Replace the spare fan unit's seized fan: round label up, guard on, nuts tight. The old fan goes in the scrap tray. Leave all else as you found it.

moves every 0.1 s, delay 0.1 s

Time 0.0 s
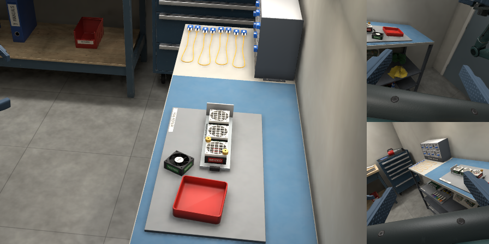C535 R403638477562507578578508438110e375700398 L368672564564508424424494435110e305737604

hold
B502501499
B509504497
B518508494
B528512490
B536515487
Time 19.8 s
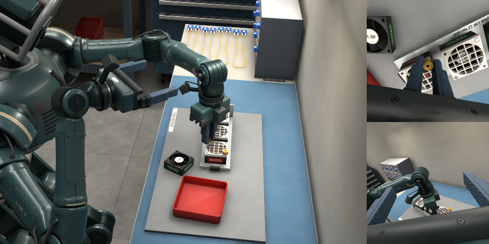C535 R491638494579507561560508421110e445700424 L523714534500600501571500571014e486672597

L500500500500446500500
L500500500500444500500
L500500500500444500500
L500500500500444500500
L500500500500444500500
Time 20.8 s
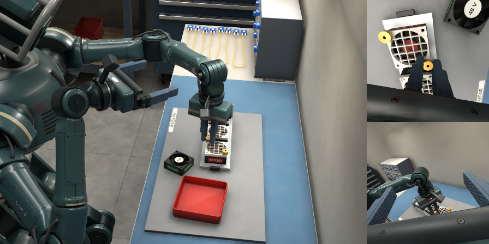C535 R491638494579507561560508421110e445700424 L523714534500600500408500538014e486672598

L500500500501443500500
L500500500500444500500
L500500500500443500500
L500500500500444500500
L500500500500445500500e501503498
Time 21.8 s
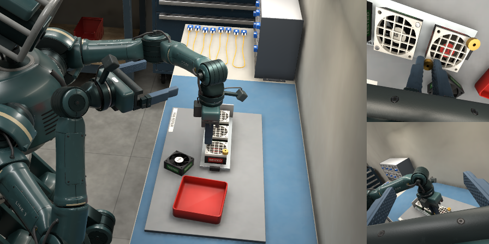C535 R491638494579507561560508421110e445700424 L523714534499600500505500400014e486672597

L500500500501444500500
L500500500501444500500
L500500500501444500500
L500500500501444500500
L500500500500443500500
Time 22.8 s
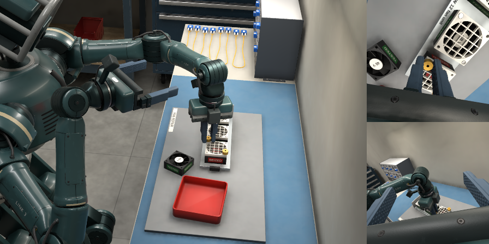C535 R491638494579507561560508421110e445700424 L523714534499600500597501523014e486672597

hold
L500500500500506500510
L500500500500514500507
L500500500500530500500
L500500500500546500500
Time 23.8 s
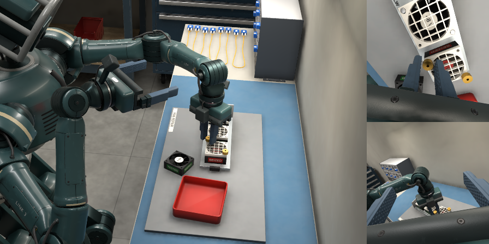C535 R491638494579507561560508421110e445700424 L523714534499600501566501425021e486672597

L500500500500556500500
L500500500500557500500
L500500500500555500500
L500500500500556500500
L500500500500556500500
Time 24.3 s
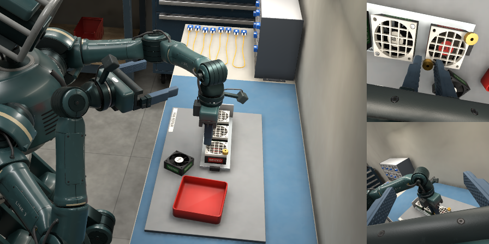C535 R491638494579507561560508421110e445700424 L523714534500600501473501404021e486672597

L500500500500556500500
L500500500500556500500
L500500500500555501500
L500500500500556501500
L500500500500556500500
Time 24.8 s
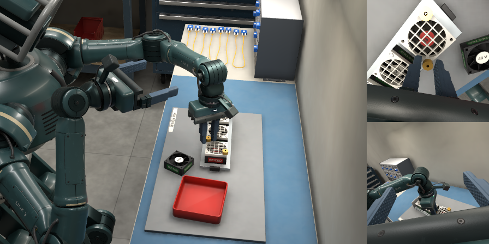C535 R491638494579507561560508421110e445700424 L523714534500600501404500471021e486672597

L500500500499555500500
L500500500500556500500
L500500500500556501500
L500500500500556500500
L500500500500556500500
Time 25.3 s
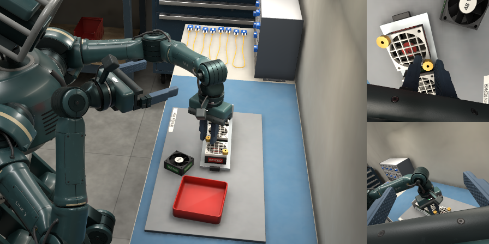C535 R491638494579507561560508421110e445700424 L523714534500600501423499564021e486672597

L500500500500556500500
L500500500500556501500
L500500500500556501500
L500500500500555500500
L500500500500556500500
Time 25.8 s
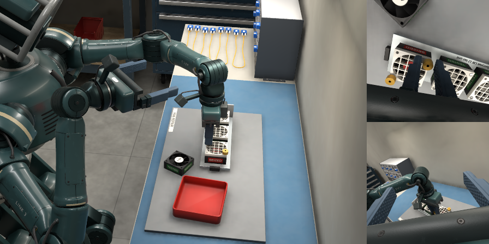C535 R491638494579507561560508421110e445700424 L523714534499600500513500599021e486672597

L500500500500553500500
L500500500500543500500
L500500500500529500500
L500500500500514500500
hold
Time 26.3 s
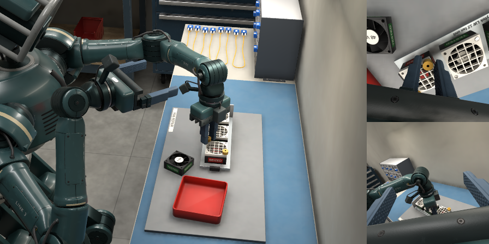C535 R491638494579507561560508421110e445700424 L523714534500600501576500565021e486672597

hold
L500500500500497500478
L500500500500491500500
L500500500500473500500
L500500499500455500500
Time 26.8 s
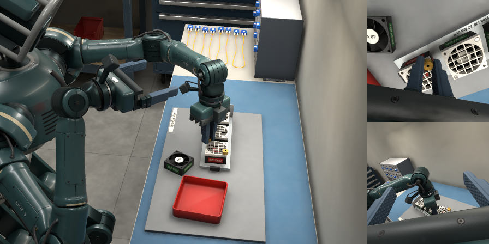C535 R491638494579507561560508421110e445700424 L523714534500600501571500571014e486672597

L500500499500446500500
L500500500500445500500
L500500500500444500500
L500500500500443500500
L500500499500444500500
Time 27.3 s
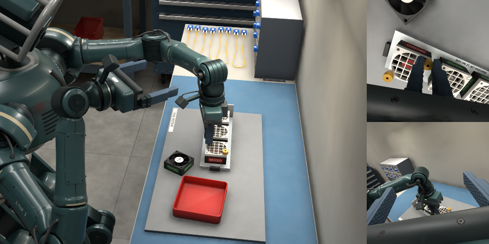C535 R491638494579507561560508421110e445700424 L523714534499600500482500598013e486672597

L500500499501444500500
L500500499501444500500
L500500499500444500500
L500500499500443500500
L500500499500444500500
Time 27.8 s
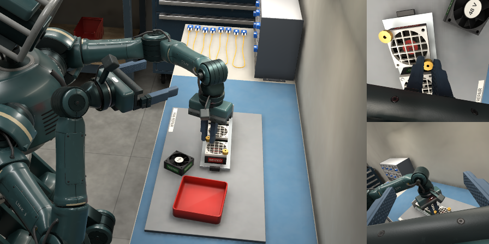C535 R491638494579507561560508421110e445700424 L523714534499600500407499537013e486672597

L500500499501444500500
L500500499501444500500
L500500499500444500500e500504500
L500500499500443499500
L500500499500444499500
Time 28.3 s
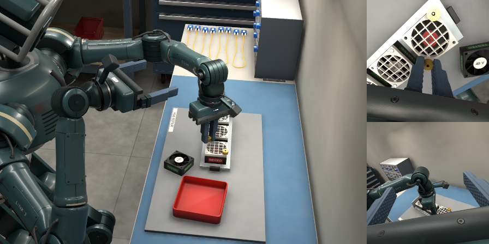C535 R491638494579507561560508421110e445700424 L523714534499600501419500442013e486672597

L500500499500444500500
L500500499500444500500
L500500499500443500500
L500500499501443500500
L500500499501444500500
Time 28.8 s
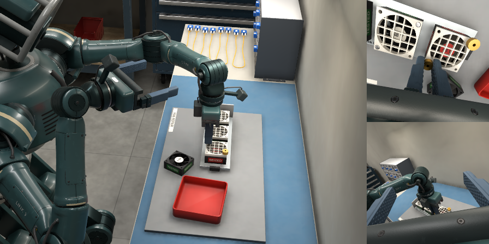C535 R491638494579507561560508421110e445700424 L523714534499600500506500400013e486672597

L500500499501444500500
L500500500500443500500
L500500500500443500500
L500500500501443500500
L500500499501444500500
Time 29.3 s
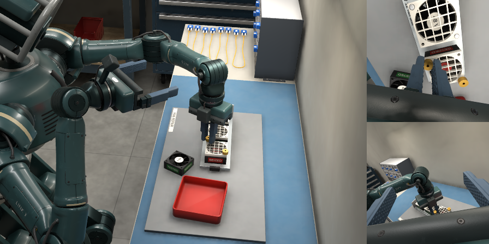C535 R491638494579507561560508421110e445700424 L523714534499600500588501452013e486672597

L500500499501446500500
L500500500500457500500
L500500500500472500500
L500500500500486500500
hold
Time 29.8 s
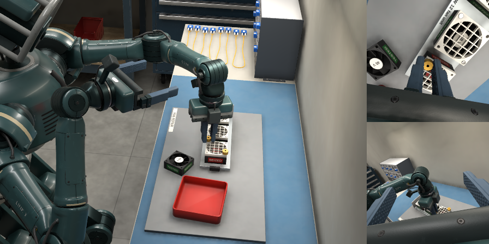C535 R491638494579507561560508421110e445700424 L523713534499600500597501523013e486672597

hold
L500500500500506500510
L500500500500514500508
L500500500500531500500
L500500500500546500500
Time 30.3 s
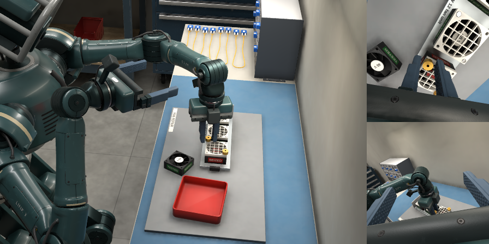C535 R491638494579507561560508421110e445700424 L523713534499600500599501511021e486672597

L500500500500553500500
L500500500500555500500
L500500500500555500500
L500500500500557500500
L500500500499556500500
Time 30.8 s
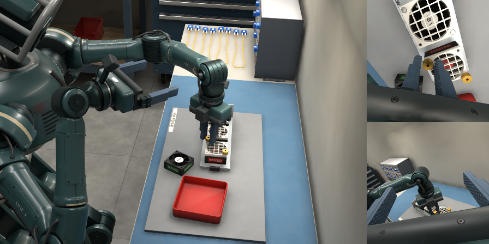C535 R491638494579507561560508421110e445700424 L523713534499600501567501426021e486672597

L500500500499556500500
L500500500500556500500
L500500500500556500500
L500500500500555500500
L500500500500556500500
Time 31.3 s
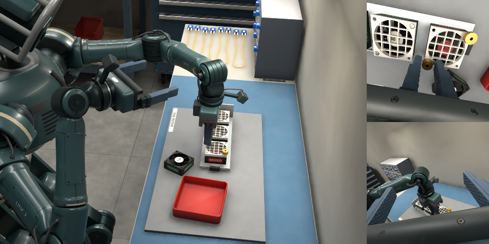C535 R491638494579507561560508421110e445700424 L523713534499600501473500404021e486672597

L500500500500555500500
L500500500500556500500
L500500500500555500500
L500500500500556500500
L500500500500557501500
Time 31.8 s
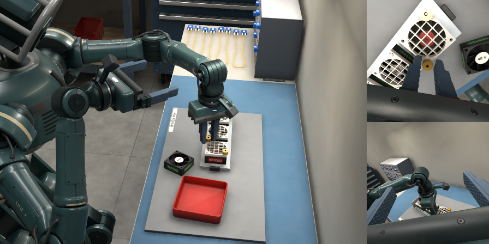C535 R491638494579507561560508421110e445700424 L523714534500600501404500470021e486672597

L500500500500556501500
L500500500500556500500
L500500500499555500500
L501500500500556500500
L500500500500556501500
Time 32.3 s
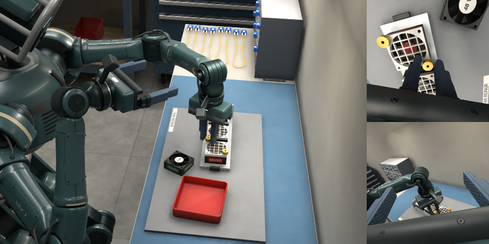C535 R491638494579507561560508421110e445700424 L523713534500600500423500564021e486672597

L500500500500556500500
L500500500500556500500
L500501500500555500500
L500500500500555501500
L500500500500556501500
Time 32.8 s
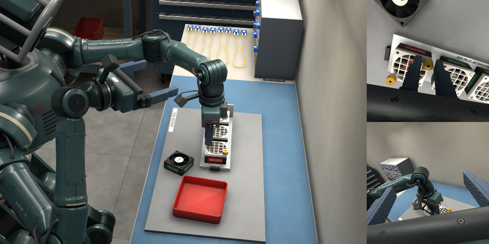C535 R491638494579507561560508421110e445700424 L523714534500600501513500599021e486672597

L500500500500553500500
L500500500500542500500
L500500500500527500500
L500500500500514500500
hold
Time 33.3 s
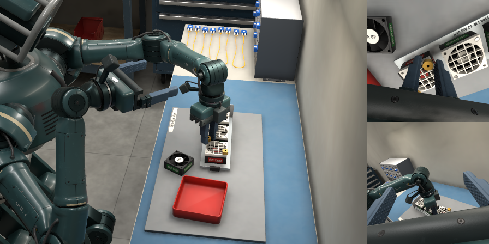C535 R491638494579507561560508421110e445700424 L523714534500600501576500565021e486672597

hold
L500500500500497500478
L500500500500491500500
L500500500500474500500
L500500500500456500500
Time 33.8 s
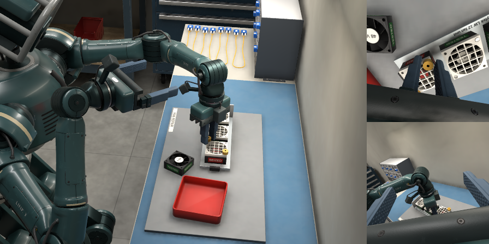C535 R491638494579507561560508421110e445700424 L523714534500600501571500571021e486672597

L500500500500445500500
L500500500500444500500
L500500500500444500500
L500500500500443500500
L500500500500444500500
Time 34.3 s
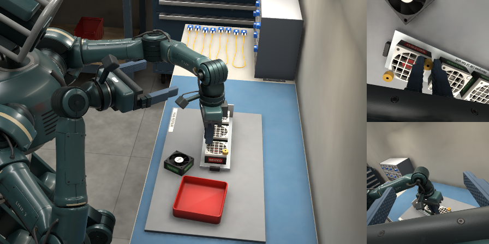C535 R491638494579507561560508421110e445700424 L524714534499600500482499598013e486672597

L500500500500444500500
L500500500501444500500
L500500500501444500500
L500500499501444500500
L500500499500443499500
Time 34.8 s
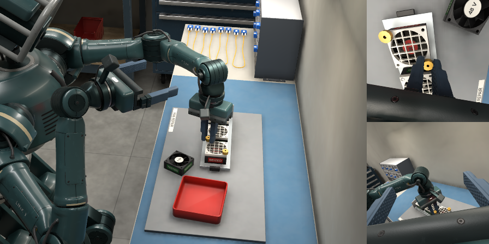C535 R491638494579507561560508421110e445700424 L523714534499600500407499538013e486672597

L500500499500443499500
L500500499500443500500
L500500499500444500500
L500500499501444500500
L500500499501444500500e500503498
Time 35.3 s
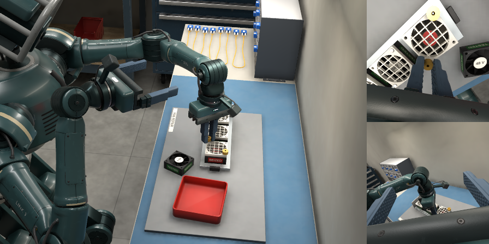C535 R491638494579507561560508421110e445700424 L523714534499600500419500441013e486671597

L500500500500444500500
L500500500500443499500
L500500500501444500500
L500500500500444500500
L500500500500444500500
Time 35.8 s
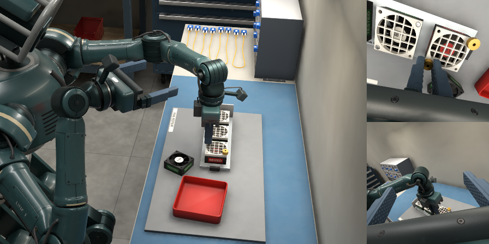C535 R491638494579507561560508421110e445700424 L523713534499600501506501400013e486672597

L500500500501444500500
L500500500501444500500
L500500500501443500500
L500500500501444500500
L500500500501443500500
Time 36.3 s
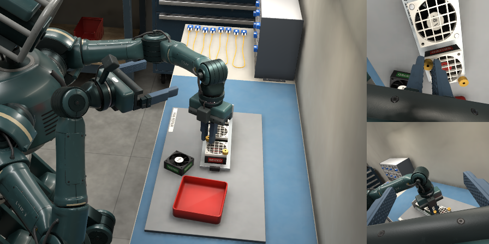C535 R491638494579507561560508421110e445700424 L523713534499600500588501452013e486672597

L500500500501446500500
L500500500500458500500
L500500500500473500500
L500500500500486500500
hold
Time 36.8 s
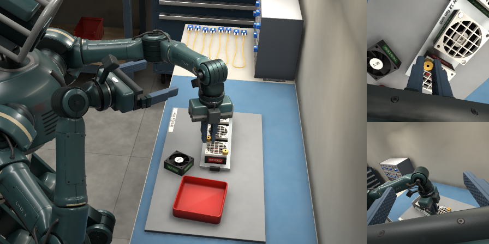C535 R491638494579507561560508421110e445700424 L523713534499600500597500523013e486672597

hold
hold
L500500500500506500510
L500500500500514500508
L500500500500530500500
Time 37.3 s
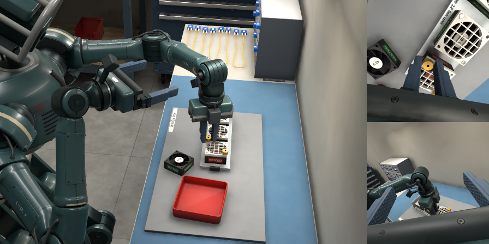C535 R491638494579507561560508421110e445700424 L523713534500600500598500519023e486672597

L500500500500545500500
L500500500500554500500
L500500500500556500500
L500500500500556500500
L500500500500556500500
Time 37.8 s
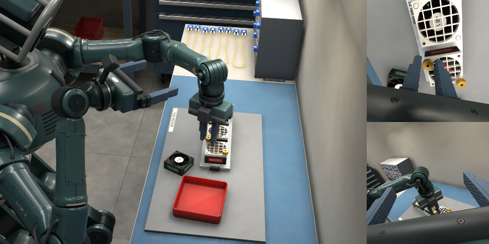C535 R491638494579507561560508421110e445700424 L523713534499600500580501440021e486672597

L500500500500556500500
L500500500500556500500
L500500500500556500500
L500500500500555500500
L500500500500556500500
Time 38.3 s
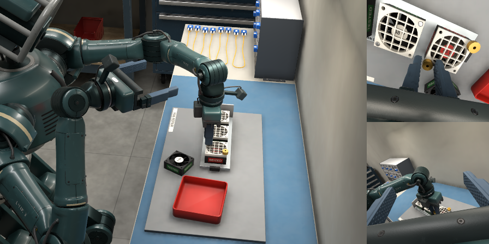C535 R491638494579507561560508421110e445700424 L523713534500600501492501400021e486672597

L500500500500556500500
L500500500500556501500
L500500501500555501500
L500500500499556500500
L500500500499555500500
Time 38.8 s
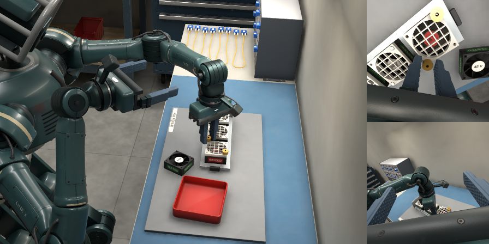C535 R491638494579507561560508421110e445700424 L523713534499600501412500452021e486672597

L500500500500556500500
L500500500500556500500
L500500500500557500500
L500500500500555501500
L500500500500555501500
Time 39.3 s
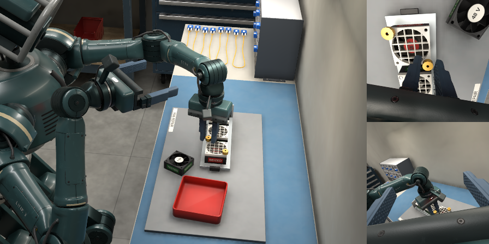C535 R491638494579507561560508421110e445700424 L523713534500600501413500549021e486672597

L500500500500555500500
L500500500500556500500
L500500500500556500500
L500500500500556500500
L500500500500556500500
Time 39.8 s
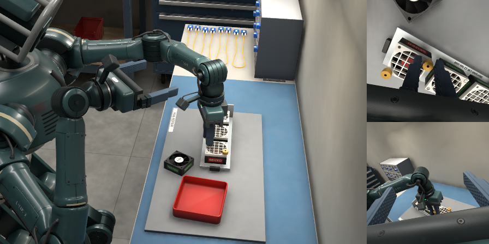C535 R491638494579507561560508421110e445700424 L523713534500600501493499600021e486672597

L500500500500556501500
L500500500500554501500
L500500500500542500500
L500500500500528500500
L500500500500514500500
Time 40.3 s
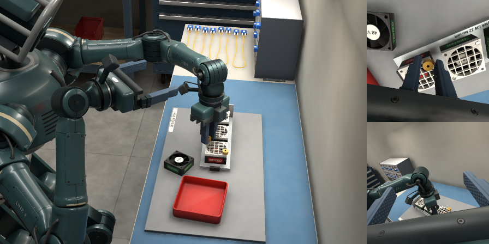C535 R491638494579507561560508421110e445700424 L523713534500600501572500570021e486672597

hold
hold
L500499500500497500478
L500499500500491500500
L500499500500473500500
